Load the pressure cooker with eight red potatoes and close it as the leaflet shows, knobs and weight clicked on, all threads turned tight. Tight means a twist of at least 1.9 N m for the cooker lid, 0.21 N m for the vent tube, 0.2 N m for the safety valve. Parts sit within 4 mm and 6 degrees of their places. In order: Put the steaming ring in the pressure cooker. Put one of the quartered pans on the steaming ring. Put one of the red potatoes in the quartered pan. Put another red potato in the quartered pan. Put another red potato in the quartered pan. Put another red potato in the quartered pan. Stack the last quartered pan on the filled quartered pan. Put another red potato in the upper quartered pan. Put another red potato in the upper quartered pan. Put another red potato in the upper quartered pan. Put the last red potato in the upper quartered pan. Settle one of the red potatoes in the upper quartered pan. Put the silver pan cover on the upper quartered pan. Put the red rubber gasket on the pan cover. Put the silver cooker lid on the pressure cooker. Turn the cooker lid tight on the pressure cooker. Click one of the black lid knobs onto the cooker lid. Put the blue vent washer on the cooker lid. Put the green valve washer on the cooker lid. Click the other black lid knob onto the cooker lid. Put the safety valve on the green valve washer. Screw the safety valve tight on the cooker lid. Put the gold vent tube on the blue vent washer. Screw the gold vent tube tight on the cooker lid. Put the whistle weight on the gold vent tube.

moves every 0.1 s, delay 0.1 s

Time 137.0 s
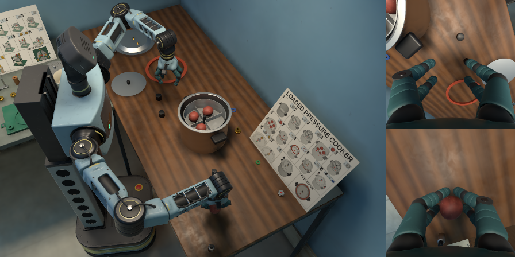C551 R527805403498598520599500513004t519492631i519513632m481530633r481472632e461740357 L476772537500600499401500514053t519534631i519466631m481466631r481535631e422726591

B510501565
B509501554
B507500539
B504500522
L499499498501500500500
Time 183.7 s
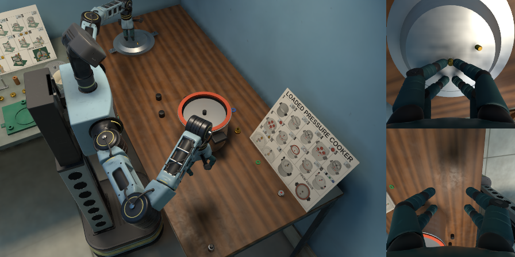C551 R509766416500600500406500465053t519466631i519535631m481535631r481466631e466736358 L411812666500600500508500400008t518512632i519488631m481491631r481509631e383741597

Lt500498499i500501499m500501499r500499499
Lt500487494i500517492m500516491r500484491
Lt500477487i500531480m500530478r500470479
Lt500471482i500539470m500537469r500463469
Lr500464471
Lt500475485i500535474m500533474r500467474
Lt500481490i500528482m500527482r500474482
Lt500487494i500520489m500519489r500482489
Lt500488495i500518491m500517491r500484491
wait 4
L500498498
L501497497
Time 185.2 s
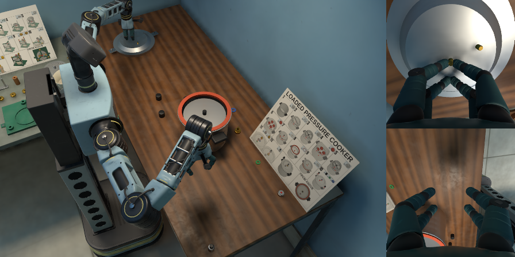C551 R509766416500600500406500465053t519466631i519535631m481535631r481466631e466736358 L411812666500600500508500400004t518510630i519490630m481494630r481505629e383741597

hold
hold
hold
L499498499
hold
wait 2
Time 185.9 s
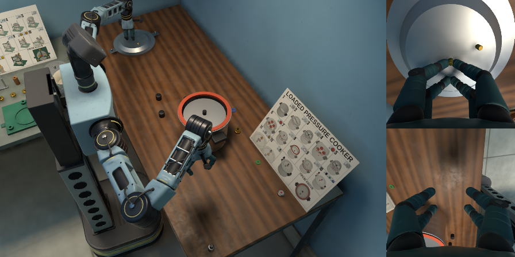C551 R509766416500600500406500465053t519466631i519535631m481535631r481466631e466736358 L412812666500600500508500400004t518510630i519490630m481494630r481505629e382741597

hold
hold
L499497499
L498497499
hold
Li500520490
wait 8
L500492498
L500485498
L501477496t501486494i499522488m500520489r500481489
